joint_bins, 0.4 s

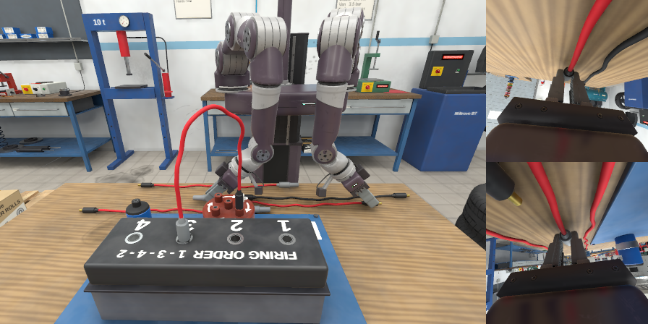R joints -18 65 23 102 101 -42 15, 330 -253 29, -4 -70 -71, 100 -6 1, 19. L joints -22 62 28 95 104 -43 8, 353 233 30, 3 71 -71, -100 4 0, 16. Torso joints 851. Base. Camera 961 -129 425, -91 -3 -41, -3 100 -1

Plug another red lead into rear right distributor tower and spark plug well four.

150 98 126 145 127 138 135 0 126 97 136 144 118 137 163 0 128 128 128 128
